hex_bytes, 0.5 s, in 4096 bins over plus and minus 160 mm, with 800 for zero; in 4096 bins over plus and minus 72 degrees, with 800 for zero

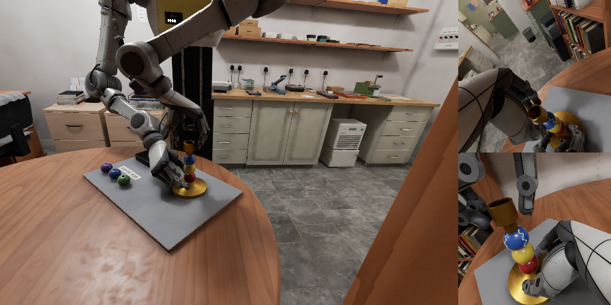R -103 349 527, 75 66 -4, -8 3 -100, 26, tips 14 21 134, 17 80 135, 7 47 80, -11 44 71. L -99 232 528, 0 100 0, -98 0 -22, 34, tips 14 -26 134, 25 -76 136, 7 -76 135, -11 -43 71. Base. Camera 392, 3 43 90, 100 -6 0

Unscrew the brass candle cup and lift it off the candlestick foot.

800800800800800800B728008008007E88168088008008008008008008007F17F48028007EDCCC8127A1800800868801800856800800800800800800800
